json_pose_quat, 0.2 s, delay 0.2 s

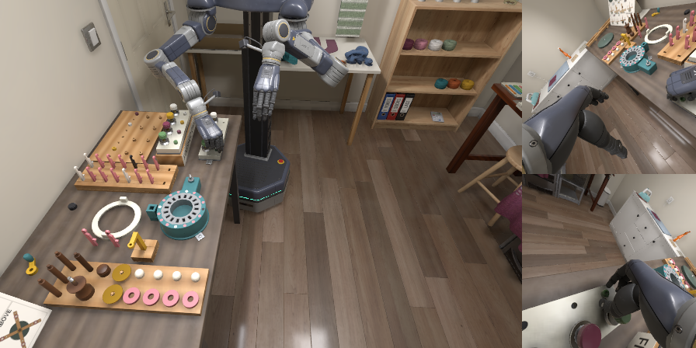R 582 24 889, 0 0 -100, 54 84 0, 14, tips 15 27 125, 15 67 125, 7 44 73, -10 40 63, -21 39 57. L 559 205 1097, 0 0 -100, -100 0 0, 96, tips 15 12 123, 21 -106 124, 4 -106 125, -13 -107 122, -28 -104 102. Base. Camera 1361 421 1629, -67 -18 -72, -27 96 1
{"right": {"position": [0.582, 0.024, 0.889], "rotation": [0.000, -0.282, -0.959, 0.001], "gripper": 0.014, "thumb": [0.015, 0.027, 0.125], "index": [0.015, 0.067, 0.125], "middle": [0.007, 0.044, 0.073], "ring": [-0.010, 0.040, 0.063], "little": [-0.021, 0.039, 0.057]}, "left": {"position": [0.559, 0.205, 1.097], "rotation": [0.001, 0.707, -0.707, -0.001], "gripper": 0.096, "thumb": [0.015, 0.012, 0.123], "index": [0.021, -0.106, 0.124], "middle": [0.004, -0.106, 0.125], "ring": [-0.013, -0.107, 0.122], "little": [-0.028, -0.104, 0.102]}, "base": [0.000, 0.000, 0.000]}

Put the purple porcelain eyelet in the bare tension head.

{"right": {"position": [0.582, 0.024, 0.929], "gripper": 0.013, "middle": [0.007, 0.044, 0.074], "ring": [-0.010, 0.040, 0.066], "little": [-0.021, 0.039, 0.059]}, "left": {"position": [0.559, 0.204, 1.097]}}
